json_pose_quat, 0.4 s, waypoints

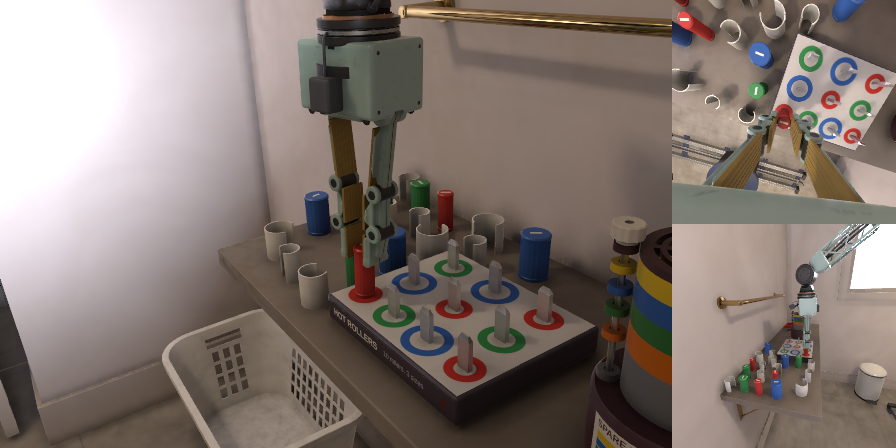R 986 -180 115, -4 -1 -100, 20 -98 0, 26. Camera 635 -748 439, 44 80 -41, 86 -51 -7
{"arm": {"position": [0.986, -0.180, 0.115], "rotation": [0.002, 0.995, 0.100, -0.018], "gripper": 0.026}}

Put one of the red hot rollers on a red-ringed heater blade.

{"arm": {"position": [0.986, -0.180, 0.112], "gripper": 0.041}}
